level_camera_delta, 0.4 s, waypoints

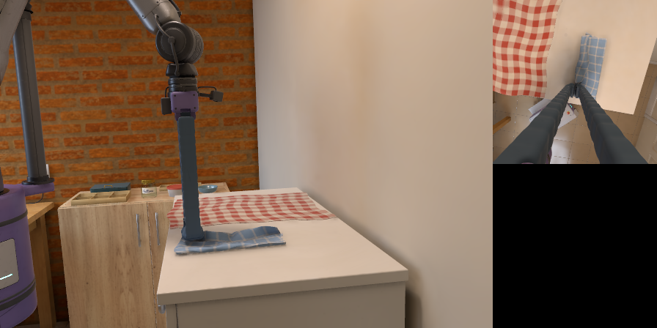R -136 270 917, 0 100 0, 20 0 -98, 2. Camera 1254, -1 14 99, 100 4 0

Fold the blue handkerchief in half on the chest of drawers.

R500497500500500500526
